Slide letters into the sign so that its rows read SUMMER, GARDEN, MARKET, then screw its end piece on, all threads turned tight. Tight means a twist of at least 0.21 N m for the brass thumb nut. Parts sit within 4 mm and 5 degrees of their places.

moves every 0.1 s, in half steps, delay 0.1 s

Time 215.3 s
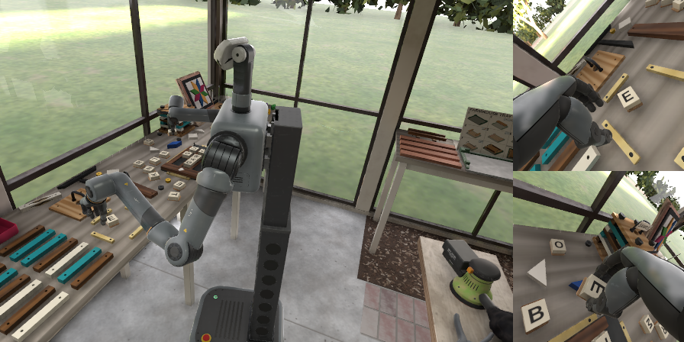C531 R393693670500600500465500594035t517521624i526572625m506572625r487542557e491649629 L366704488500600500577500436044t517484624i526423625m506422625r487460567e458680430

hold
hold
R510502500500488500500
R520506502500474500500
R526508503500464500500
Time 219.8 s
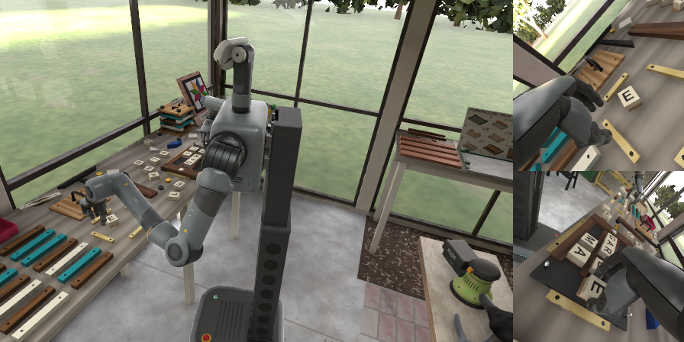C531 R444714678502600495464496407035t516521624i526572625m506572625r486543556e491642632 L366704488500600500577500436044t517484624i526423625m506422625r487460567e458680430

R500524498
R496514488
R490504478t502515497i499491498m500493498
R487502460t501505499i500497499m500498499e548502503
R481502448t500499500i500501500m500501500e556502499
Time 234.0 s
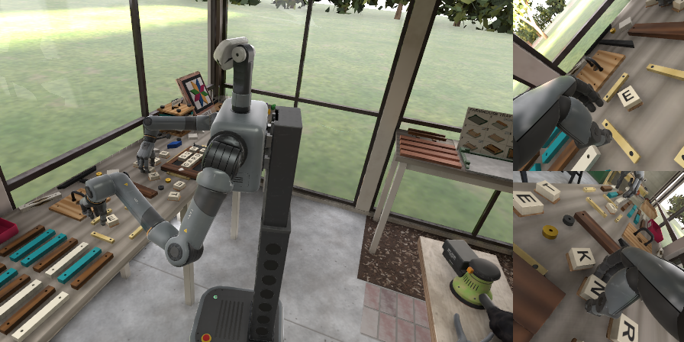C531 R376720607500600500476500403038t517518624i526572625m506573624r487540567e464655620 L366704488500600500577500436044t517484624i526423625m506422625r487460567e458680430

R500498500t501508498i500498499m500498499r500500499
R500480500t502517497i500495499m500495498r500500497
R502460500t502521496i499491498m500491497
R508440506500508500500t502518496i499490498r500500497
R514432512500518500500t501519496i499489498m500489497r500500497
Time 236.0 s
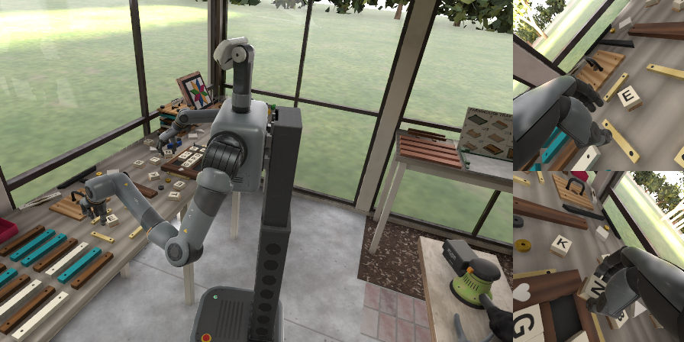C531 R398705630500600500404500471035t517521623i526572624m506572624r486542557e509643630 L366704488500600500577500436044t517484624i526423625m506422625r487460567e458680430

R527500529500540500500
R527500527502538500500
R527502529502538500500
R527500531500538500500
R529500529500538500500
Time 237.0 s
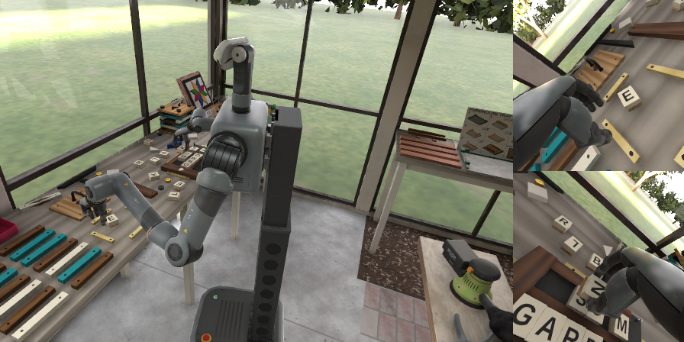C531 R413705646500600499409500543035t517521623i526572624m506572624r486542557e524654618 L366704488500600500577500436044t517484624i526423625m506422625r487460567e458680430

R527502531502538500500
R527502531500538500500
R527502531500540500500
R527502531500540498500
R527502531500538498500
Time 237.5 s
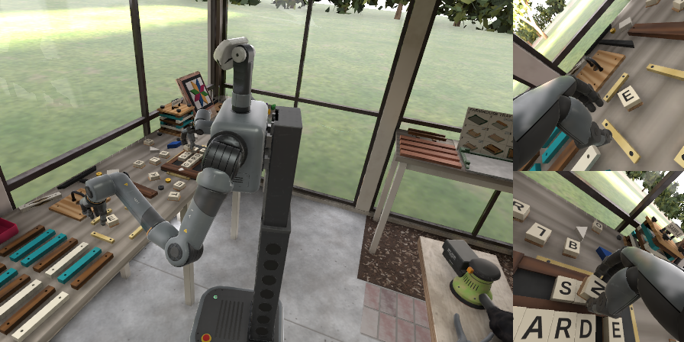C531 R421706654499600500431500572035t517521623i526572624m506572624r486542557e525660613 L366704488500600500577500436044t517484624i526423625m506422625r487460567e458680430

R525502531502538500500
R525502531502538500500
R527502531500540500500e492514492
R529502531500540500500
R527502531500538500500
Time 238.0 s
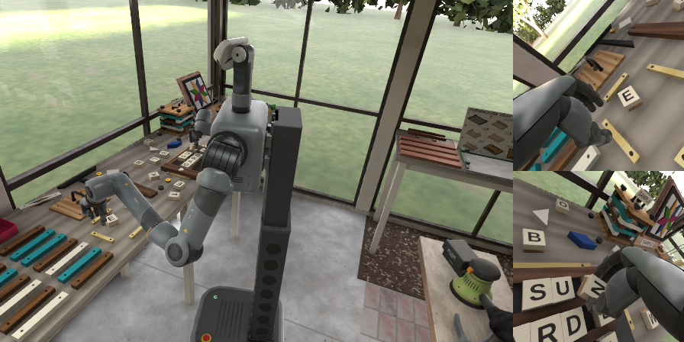C531 R429706663500600500461500592035t517521623i526572624m506572624r486542557e523664609 L366704488500600500577500436044t517484624i526423625m506422625r487460567e458680430

R527502531500538498500t503519496
R527504531502538498500
R527504531502540500500
R527502531500540500500
R527502531500538500500e480508502
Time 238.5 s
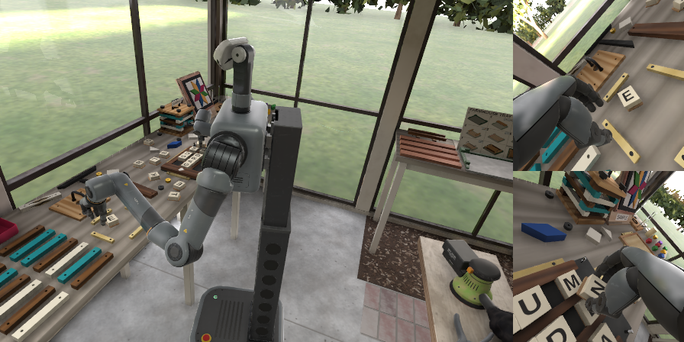C531 R436707671500600500497500600035t518521623i526572624m506572624r486542557e518669608 L366704488500600500577500436044t517484624i526423625m506422625r487460567e458680430

R527504531500538500500e480506504
R527502533502538500500e476506503
R525502529502536498500e476508501
R522502522500530498500e478506504
R514502514500518500500
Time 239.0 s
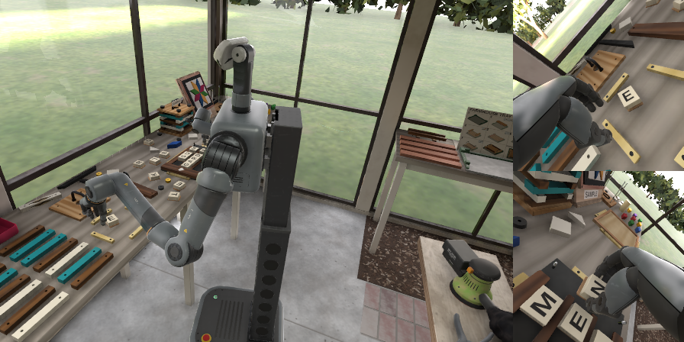C531 R443708678500600500531500595035t518521623i526572624m506572624r486542557e513670608 L366704488500600500577500436044t517484624i526423625m506422625r487460567e458680430

hold
hold
hold
R502510498502500500500
R504524500502498502500
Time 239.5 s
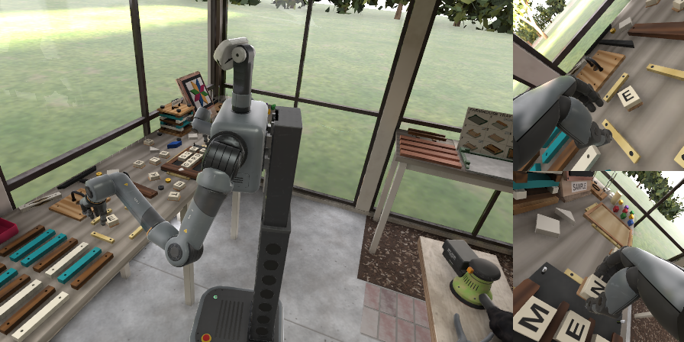C531 R444709679500600500536500593035t518521623i526572624m506572624r486542557e512671608 L366704488500600500577500436044t517484624i526423625m506422625r487460567e458680430

R506532500502498504500
R506534500
R504530498
R500524498
R496514492
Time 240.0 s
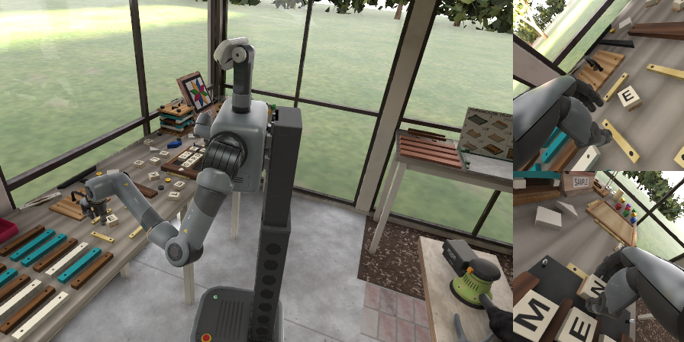C531 R446717679498600501535499594035t518521623i526572624m506572624r486542557e514672606 L366704488500600500577500436044t517484624i526423625m506422625r487460567e458680430

R494504486
R492500480
R492500478t501514497i499492498m500492497
R490500478t500505499i500497499m500497499
R490498480t500499500i500501500m500501500
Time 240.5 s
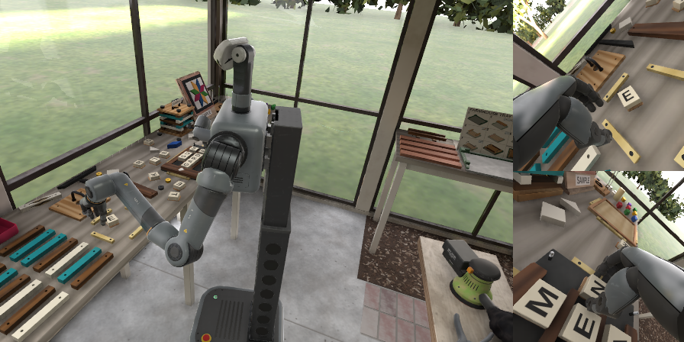C531 R444718675498600501535499594035t518520623i526572624m506571624r486542557e513673604 L366704488500600500577500436044t517484624i526423625m506422625r487460567e458680430

R496498488t500499500i500502500m500502500
Rt500499500i500502500m500502500
Rt500498500i500502500m500502500
R500500500t500497500i500503500m500503500
Rm500502500
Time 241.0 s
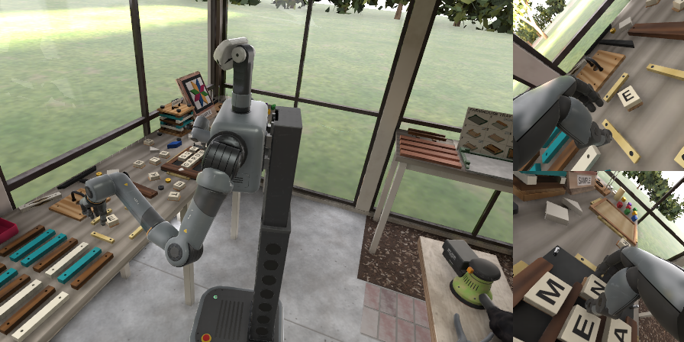C531 R443718673498600501535499594040t517518623i526575624m506574624r486542557e513674603 L366704488500600500577500436044t517484624i526423625m506422625r487460567e458680430

R500498500496500502500t500499500m500502500
R500494502488500506500e500494508
R502492506478500510500r500499504
R504490508472500511500r500499505
R504490508470500511500r500499505
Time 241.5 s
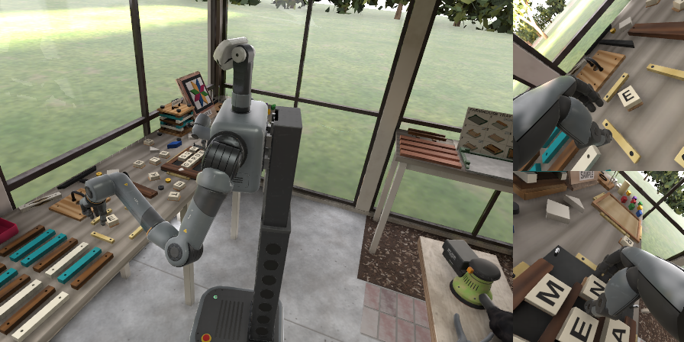C531 R443717673493599490535512593044t517516623i526577624m506577625r487542559e513673605 L366704488500600500577500436044t517484624i526423625m506422625r487460567e458680430

R502490506472500509500r500499505
R498490500478500508500r500499505
R496494488488500504500
R492498478496500502500
R489500470r500500501
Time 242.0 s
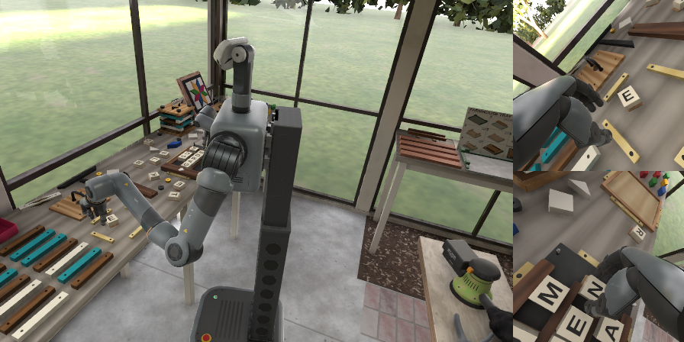C531 R442715672486595471533532589044t517516623i526577624m506577625r487540566e510673605 L366704488500600500577500436044t517484624i526423625m506422625r487460567e458680430

R489500468
R489502470
R490502478
R494502486
R498502492m500496500
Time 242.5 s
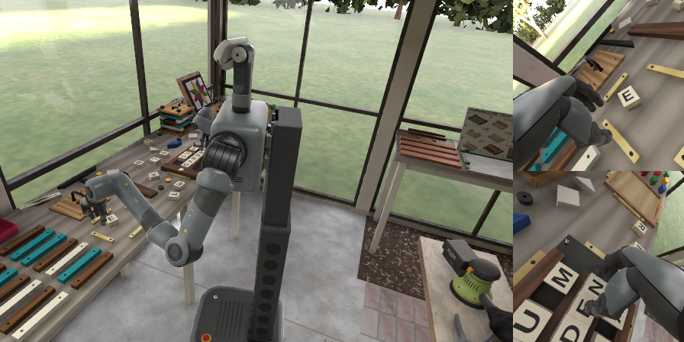C531 R440714666486595472533531589048t517516623i527580625m506581625r487540567e511675603 L366704488500600500577500436044t517484624i526423625m506422625r487460567e458680430

R500502502i500495500
R502502508m500494499
Ri500495500
Ri500496500m500496499
R500500500
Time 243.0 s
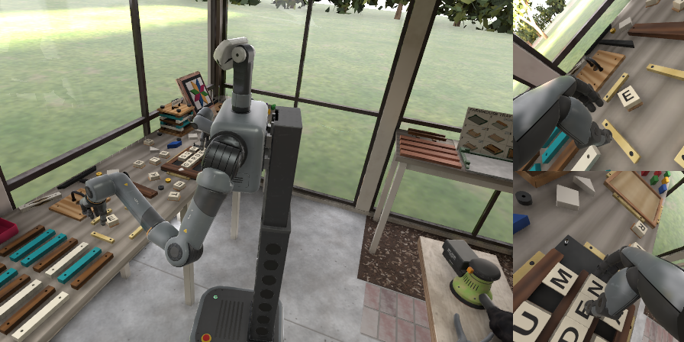C531 R441715667486595472533532589045t517516623i526577625m506577624r487540567e510675604 L366704488500600500577500436044t517484624i526423625m506422625r487460567e458680430

Rm500497500
R498494498
R498478498
R504462508t499496500i500503500m500503500e504490514
R519454530504502498500i500505500m500504500e506482522
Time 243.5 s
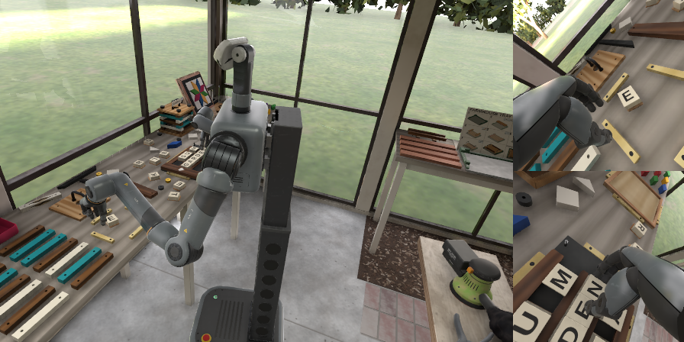C531 R441713667486595472533532589044t517516623i526576625m506577625r487540567e510674604 L366704488500600500577500436044t517484624i526423625m506422625r487460567e458680430

R535458555508504496500m500506500e507478526
R546474573510504494500t500498500i500504500e509476524
R552490583512506494500m500502500e511476524 L500500502
R554498585514506492500 L500500502
R554498585514506492500
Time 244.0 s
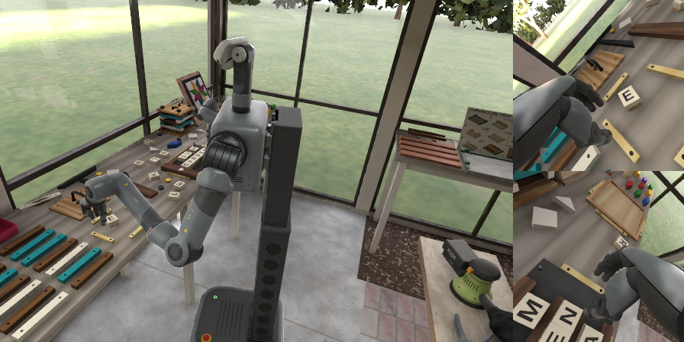C531 R451705684489597480538523590053t517512623i527582625m506582625r487540567e513668611 L366704488500600500577500436044t517484624i526423625m506422625r487460567e458680430

R552500585514506492500
R550502585516506492500 L500500498
R550508583516504492500
R552512583514504492500
R552514583512506492500e489474526
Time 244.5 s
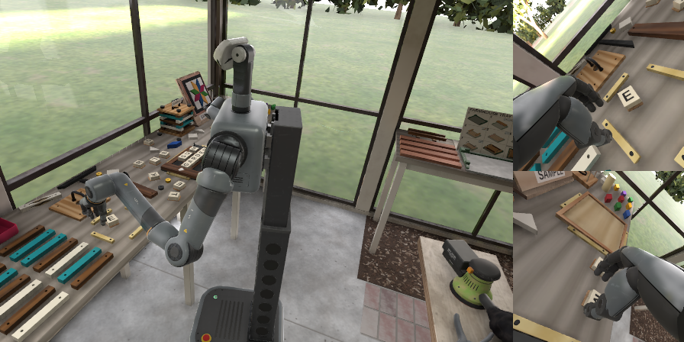C531 R466706707496600492543509590054t517512624i527582625m506582625r487540567e512662617 L366704488500600500577500436044t517484624i526423625m506422625r487460567e458680430

R546514575512506494500
R537512557510504496500
R523508537508502496500
R510502516
hold
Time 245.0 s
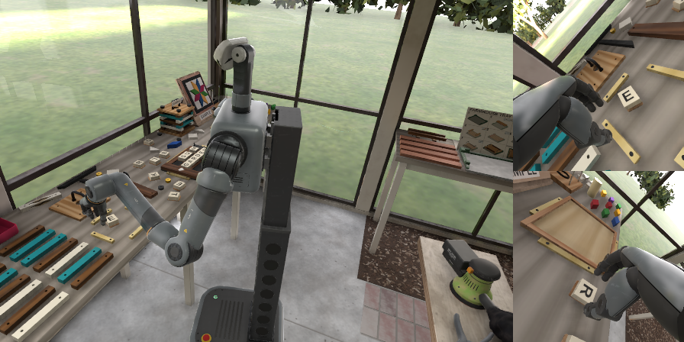C531 R476709723500600500546500589054t517512624i527582625m506582625r487540567e509658621 L366704488500600500577500436044t517484624i526423625m506422625r487460567e458680430

hold
hold
hold
R500514502
R500528504
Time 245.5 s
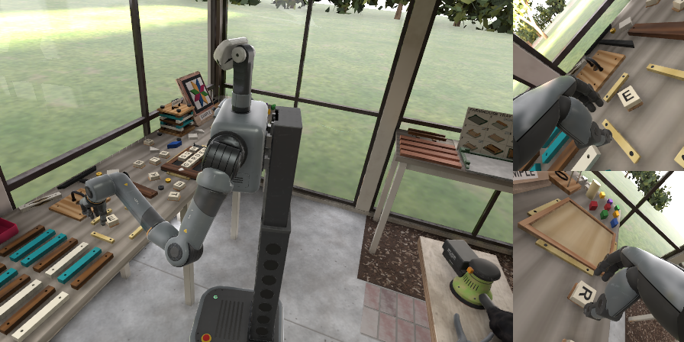C531 R476710723500600500546500589054t517512624i527582625m506582625r487540567e508658621 L366704488500600500577500436044t517484624i526423625m506422625r487460567e458680430

R500538504
R500540502500502500500t500503500i500497500m500497500
R500536502t500506500i500495500m500495500
R500528502m500495500
R500516500t500505500i500495500m500495500
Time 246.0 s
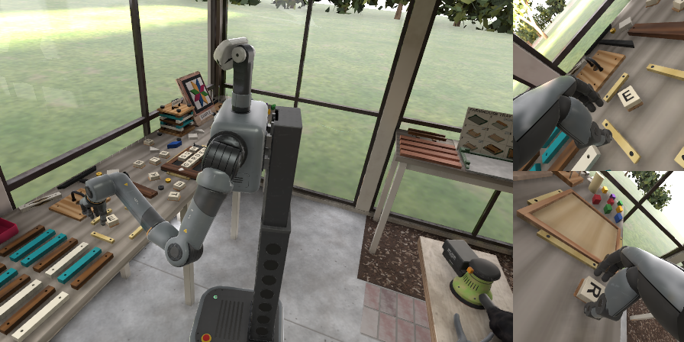C531 R475719723500600500547500588047t517515624i526579625m506578625r487540567e504660621 L366704488500600500577500436044t517484624i526423625m506422625r487460567e458680430

R500506498t500504500i500495500m500495500
Ri499495500m500495500
Rt500504500i499495500m500495500
Rt500499500i499494500m500499500
Rt500504499i500498499m500498499
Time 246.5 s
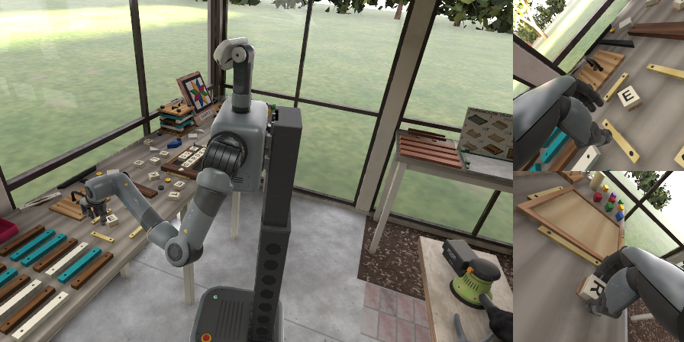C531 R476721723500600500547500588037t517519624i526572625m506572625r487540567e504660621 L366704488500600500577500436044t517484624i526423625m506422625r487460567e458680430

R500496500t501512498i500495499m500495498r500500498
R500480500t502520496i500493498m500492497r500500497
R498458500500498500500t502520495i499491498m500492497
R496436494500492500500t502520496i499490498m500490498r500500497
R496426490500484500500r500500497
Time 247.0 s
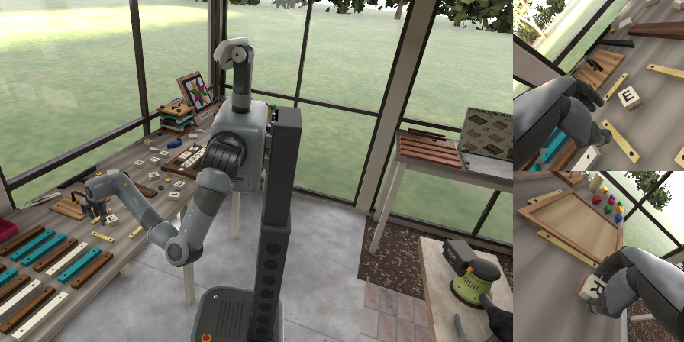C531 R475717723500600500547500589035t517520623i526572625m506572624r487540564e506660621 L366704488500600500577500436044t517484624i526423625m506422625r487460567e458680430

R494446484498474500500e548486495
R494474480498464500500m500490497r500500497
R492492478500460500500
R492500478500460500500
R492502478498462500500r500501498
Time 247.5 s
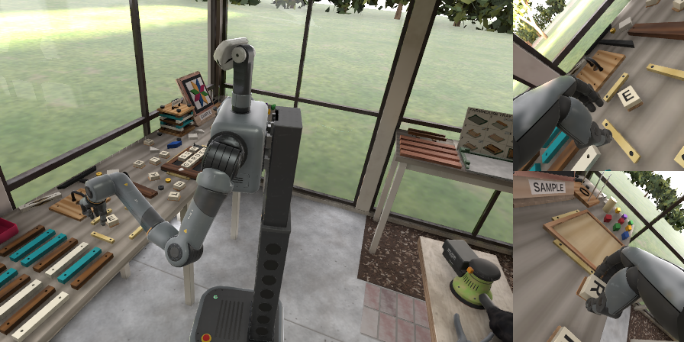C531 R474705719500600501519499598035t517520623i526572625m506571625r487540560e520657618 L366704488500600500577500436044t517484624i526423625m506422625r487460567e458680430

R492502478498462500500
R492500478500460502500
R495500476500460502500r500501498
R494500478498462500500
R492500478498462500500
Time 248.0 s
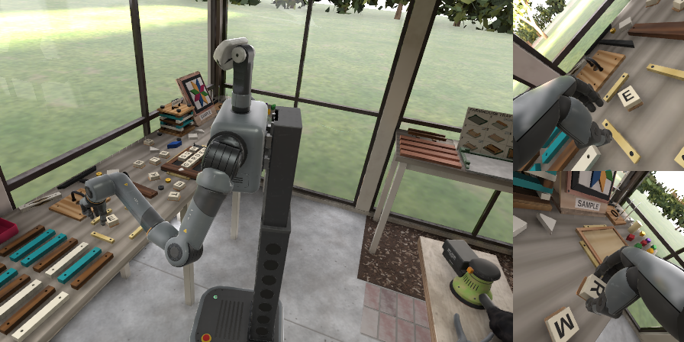C531 R472705713500600500482500598035t517520623i526572625m506571625r487542557e528655615 L366704488500600500577500436044t517484624i526423625m506422625r487460567e458680430

R492500478500460500500
R494500478500460500500
R494500478500462500500
R494500478500462500500
R494500478498462500500
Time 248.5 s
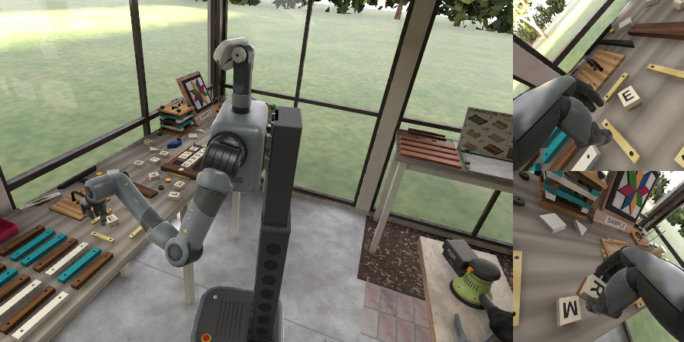C531 R470705708500600500452500587035t517520623i526572625m506571625r487542556e533652614 L366704488500600500577500436044t517484624i526423625m506422625r487460567e458680430

R492500480498460500500
R492500480500460500500
R494500478500462500500
R494500478500462500500
R494500478498462500500
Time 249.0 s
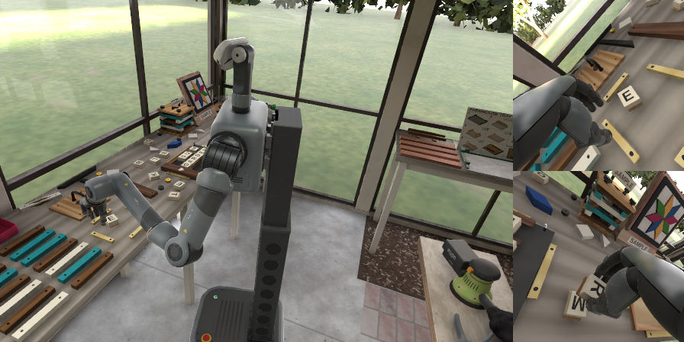C531 R468705701500600500421500562035t517520623i526572625m506571625r487542556e537646615 L366704488500600500577500436044t517484624i526423625m506422625r487460567e458680430

R494500478498460500500
R494500480500460500500
R494500480500460500500
R494500478500462500500
R494500478500462500500
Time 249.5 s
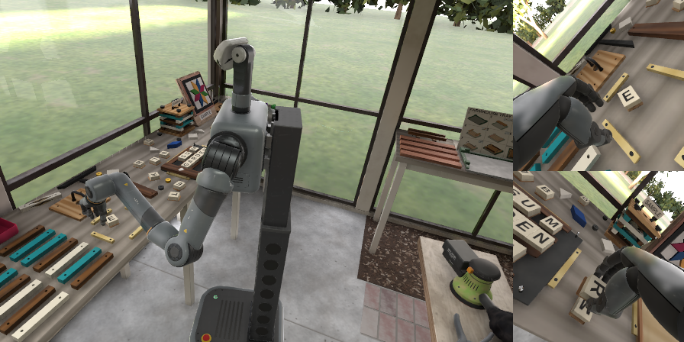C531 R466705696500600500404500529035t517520623i526572625m506571625r487542556e535645616 L366704488500600500577500436044t517484624i526423625m506422625r487460567e458680430

R494500478498460500500
R494500480498460498500e484492514
R492502480500462498500e484492516
R494502480500462500500e482496514
R494502478500460500500
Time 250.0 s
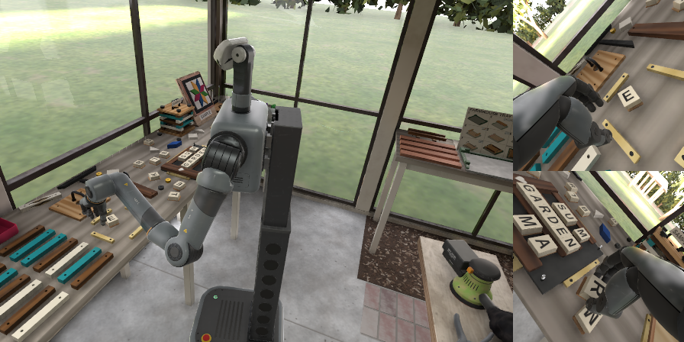C531 R464706690500600500400500493035t517520623i526572625m506571625r487542556e531644620 L366704488500600500577500436044t517484624i526423625m506422625r487460567e458680430

R494502478500460500500
R494504478498462498500
R494502480498462498500
R494502480500462500500
R494504478500462500500
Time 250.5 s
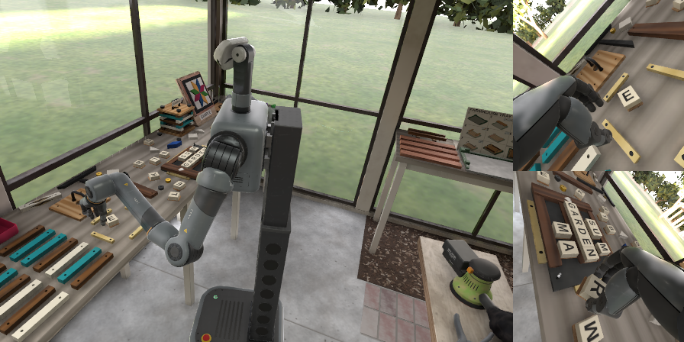C531 R463706684500600500409500458035t517520623i526572625m506571625r487542556e525644623 L366704488500600500577500436044t517484624i526423625m506422625r487460567e458680430

R494504478500460498500
R492502480500460500500
R494502480498462500500
R494502480498462498500
R494504478500462498500
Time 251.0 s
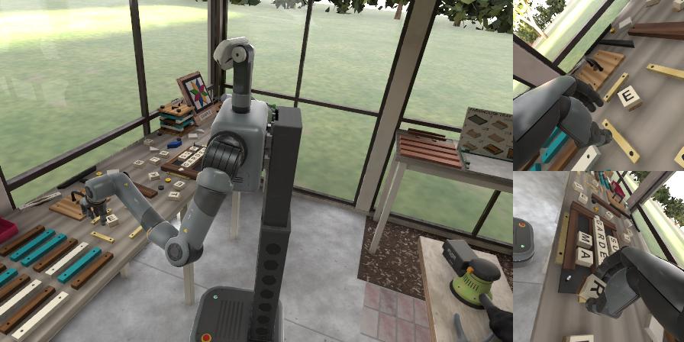C531 R461707678500600500431500428035t517520623i526572625m506571625r487542556e519644626 L366704488500600500577500436044t517484624i526423625m506422625r487460567e458680430

R492504478500460500500e482492510
R494504478500460500500e482490512
R494504480500464500500
R494502484500470500500
R498502490500482498500t501520496r500501500
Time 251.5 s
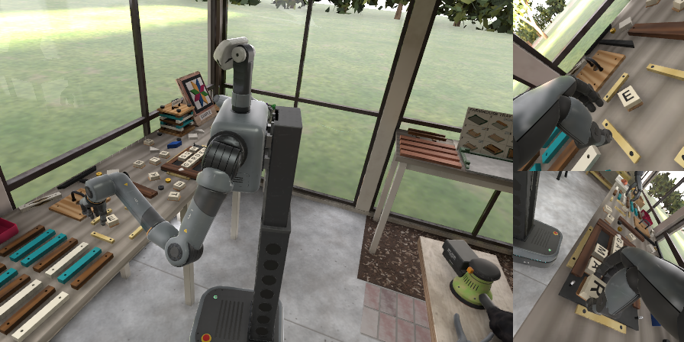C531 R459709673500600500460500408035t517520623i526572625m506571625r487542556e515642628 L366704488500600500577500436044t517484624i526423625m506422625r487460567e458680430

hold
hold
hold
R498510500496500502500
R498522500494500504500
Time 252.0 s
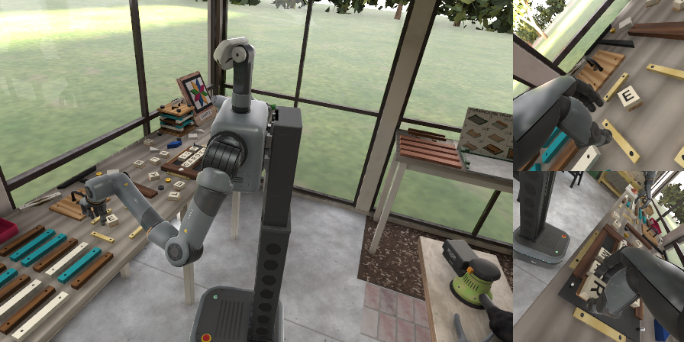C531 R459709672500600500465500406035t516520624i526571625m506571625r486543556e514643629 L366704488500600500577500436044t517484624i526423625m506422625r487460567e458680430

R500532502
R500532502498498502500
R500528500
R500522498
R496512492
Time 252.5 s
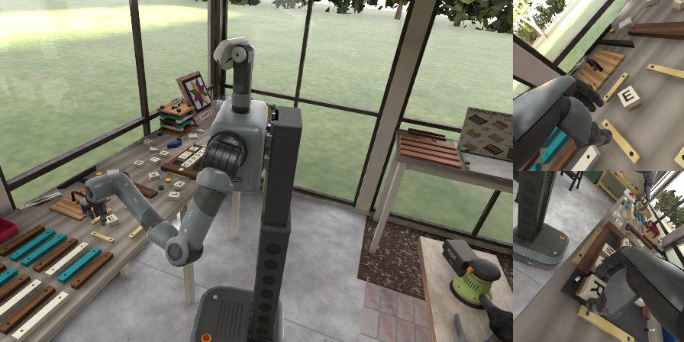C531 R459717672498600497466496406035t516520624i526571625m506571625r486543556e510646628 L366704488500600500577500436044t517484624i526423625m506422625r487460567e458680430

R494504482
R491500472
R487500462t501515497i500493499m500492498
R483500452t500505499i500498499m500497499
R479500446t500499500i500501500m500501500
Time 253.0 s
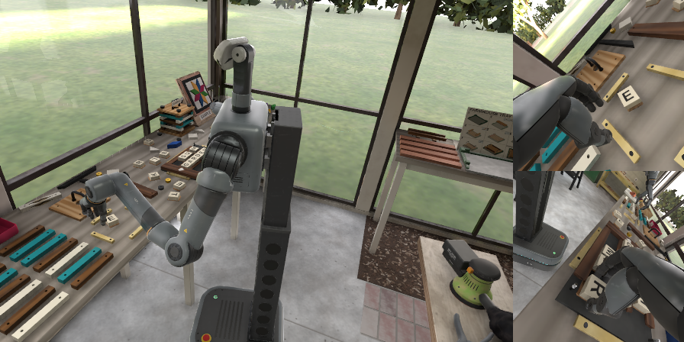C531 R456718665498600497466497406035t516520624i526572625m506571625r486543556e515647626 L366704488500600500577500436044t517484624i526423625m506422625r487460567e458680430

R483500452t500499500i500501500
R487500464t500499500i500502500m500502500
R492500480t500498500i500503500m500503500
Rt500497500i500504500m500504500
Rm500504500
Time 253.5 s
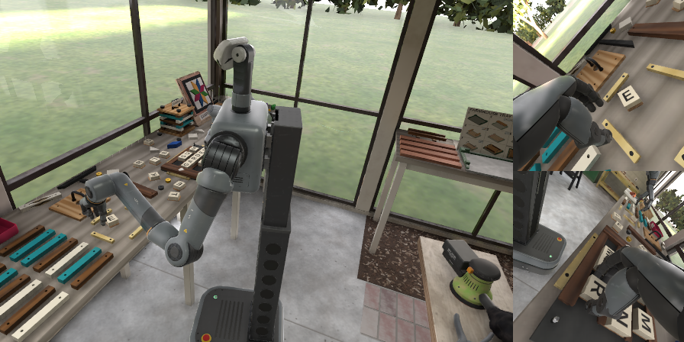C531 R453718656498600497465497406041t516517624i526575625m506574625r486543556e519649624 L366704488500600500577500436044t517484624i526423625m506422625r487460567e458680430

Rm500502500
R500500500
hold
R500488500
R500470500i500501500m500502500r500499502e508484506
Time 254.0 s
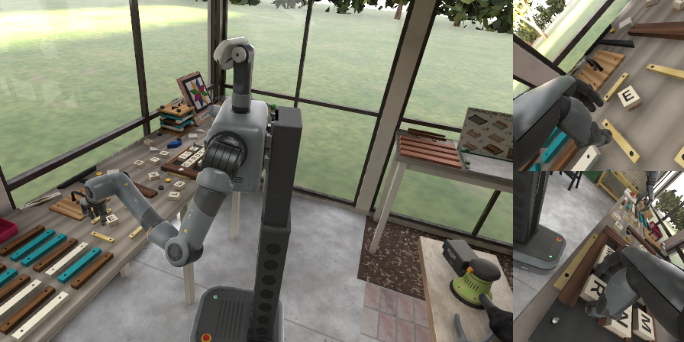C531 R453717656498600497465497406045t516515624i526577625m506577625r486543556e519648624 L366704488500600500577500436044t517484624i526423625m506422625r487460567e458680430

R488450488500496500500t501496500i500505500m500505500r500499505e508480508
R475440473500490500500r500499505e502480510
R453452453500482500500r500499505e486486514
R435474437500474498500t500499500r500499505
R424492428500470498500r500499504
